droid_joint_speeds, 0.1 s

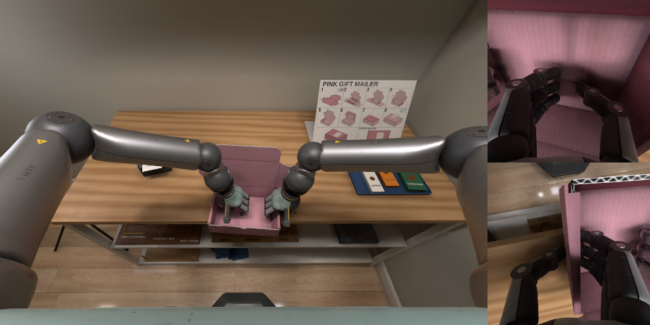R joints 80 36 -110 106 -59 -13 71, 448 -122 29, 2 15 -99, 7 99 15, 13, tips 0 -11 141, 23 19 146, 0 19 146, -23 19 146. L joints 82 22 -114 100 -51 -13 68, 472 26 25, 8 -20 -98, 11 98 -19, 22, tips 0 20 144, 23 -20 146, 0 -20 147, -23 -20 147. Torso joints 797. Base. Camera 129 0 718, 63 0 -78, 0 -100 0

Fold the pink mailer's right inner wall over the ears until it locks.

[-0.06, 0.23, 0.04, 0.07, 0.23, 0.08, -0.22, 1.00, 0.000, 0.000, 0.000, 0.000, -0.018, -0.004, 0.000, -0.013, -0.004, 0.000, 0.000, 0.000, 0.00, 0.00, 0.00, 0.00, 0.00, 0.00, 0.00, 0.72, 0.000, 0.000, 0.000, 0.000, 0.000, 0.000, 0.000, 0.000, 0.000, 0.000, 0.000, 0.000, 0.001, 0.000, 0.000, 0.00]
